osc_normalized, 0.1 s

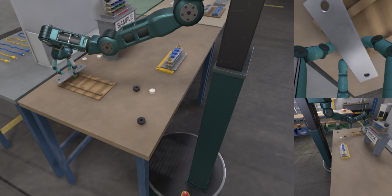R 646 145 853, 0 -1 -100, -44 90 -1, 45, tips 0 -24 150, 39 23 152, -20 12 150. Base. Camera -147 763 1442, 36 -67 -65, -89 -46 -2

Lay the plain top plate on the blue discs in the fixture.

[0.000, 0.001, 0.053, 0.000, 0.000, 0.000, 0.58, 0.000, 0.000, 0.000, 0.000, 0.000, 0.000, 0.000, 0.000, 0.000, 0.000, 0.000, 0.000]
